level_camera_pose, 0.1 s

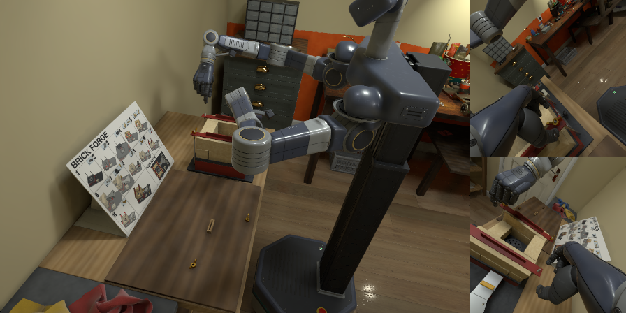R -69 589 1208, 6 100 -1, -20 0 -98, 29, tips 15 17 124, 15 77 126, 6 44 74, -10 41 66, -21 39 60. L 121 639 999, 6 100 4, -44 6 -89, 28, tips 15 -17 124, 15 -77 125, 6 -43 74, -10 -40 66, -21 -39 59. Base. Camera 832, 5 59 80, 100 -8 0
R483647552506600499480500402029t500500500i500500500m500500500r500500500l500500500 L530660500506600504456506411028t500500500i500500500m500500500r500500500l500500500 B500500500

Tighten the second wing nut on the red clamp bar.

R483647552506600499480500402028t500501500l501499499 L530660501505600504456506411028i500499500
